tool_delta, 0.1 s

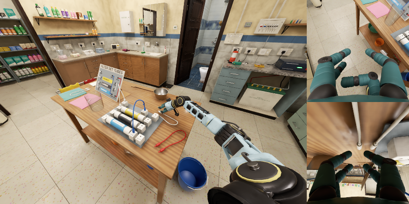R 72 515 645, -54 67 51, -69 0 -73, 26, tips 18 -21 131, 19 21 131, -19 21 131, -19 -20 131. L -566 258 159, -33 74 58, 88 1 48, 32, tips 19 24 131, 19 -24 131, -19 -37 131, -19 -22 84. Base. Head -29 35. Camera 570, 0 57 82, 100 0 0

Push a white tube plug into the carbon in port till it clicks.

R509505524498500497500i500500500m500500500r500499500 L500500501500500500501t500501500i500500499m500500500r500500500 B500500500 E501500
